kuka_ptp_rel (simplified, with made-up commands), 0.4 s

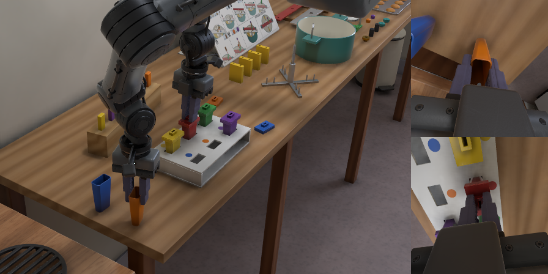R joints 67 -1 -110 85 -66 -24 88, 337 65 113, 5 4 -100, 100 -5 5, 12. L joints 60 69 -113 106 -42 -23 44, 288 387 74, 0 0 -100, -97 -25 0, 25. Torso joints 745. Base. Camera -379 1350 969, 39 -75 -53, -88 -48 4

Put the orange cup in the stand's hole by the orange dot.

R: PTP_REL {A1 -1.11, A2 -1.63, A3 -0.22, A4 -4.50, A5 -1.05, A6 3.03, A7 -1.89}
R: GRIP(0.0)
L: PTP_REL {A1 -0.04, A2 0.03, A3 -0.03, A4 0.05, A5 0.03, A6 -0.03, A7 0.00}
L: GRIP(22.9)
